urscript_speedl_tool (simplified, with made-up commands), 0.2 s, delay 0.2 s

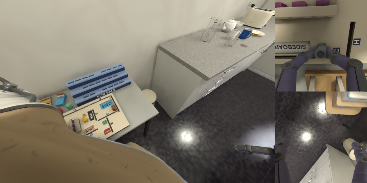R 393 383 14, 0 100 0, -88 0 48, 126, tips 0 -74 146, 0 74 147. L -470 627 140, 0 100 2, 53 2 -85, 15, tips 0 15 145, 0 -17 146. Base. Head 29 52. Camera 663, 0 79 62, 100 0 0

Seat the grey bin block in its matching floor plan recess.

right: speedl(in_tool([0.000, 0.000, 0.000, 0.00, 0.00, 0.00]), a=5)
right: rq_move(0)
right: set_thumb([0.000, 0.000, 0.000])
right: set_index([0.000, 0.000, 0.000])
left: speedl(in_tool([0.000, 0.000, 0.000, 0.00, 0.00, 0.00]), a=5)
left: rq_move(255)
left: set_thumb([0.000, 0.000, 0.000])
left: set_index([0.000, 0.000, 0.000])
set_base([0.000, 0.000, 0.00])
set_head([0.00, 0.00])
